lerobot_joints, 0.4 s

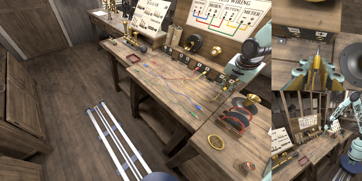R joints 6 26 123 -33 15 55, 733 -125 72, 29 -18 -94, -51 -86 0, 15. Torso joints 26. Camera 53 239 603, 61 25 -75, 37 -93 0
{"j1.pos": 6.1, "j2.pos": 26.0, "j3.pos": 122.7, "j4.pos": -32.8, "j5.pos": 15.4, "j6.pos": 54.8, "grip.pos": 9, "t1.pos": 25.6}

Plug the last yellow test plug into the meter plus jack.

{"j1.pos": 6.3, "j2.pos": 26.2, "j3.pos": 122.4, "j4.pos": -32.7, "j5.pos": 15.2, "j6.pos": 54.1, "grip.pos": 0, "t1.pos": 25.7}
